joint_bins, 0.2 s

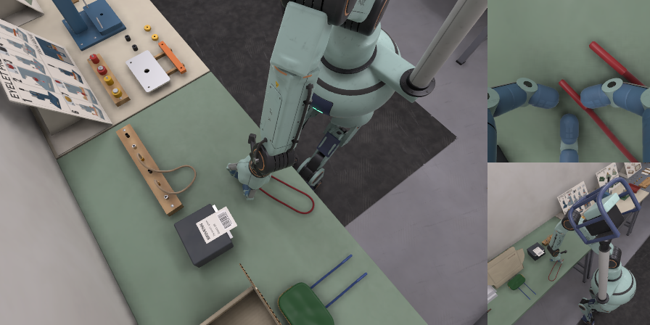R joints -18 37 118 -57 25 -44, 415 64 5, 14 -29 -95, -41 86 -32, 23, tips 0 -19 133, 17 11 133, -17 10 134. Torso joints 276. Base. Camera 602 326 856, -24 -33 -91, -76 65 -4

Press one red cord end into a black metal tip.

128 128 128 128 128 128 47 128 128 128 128 128 128 129 127 128 128 128 128 128
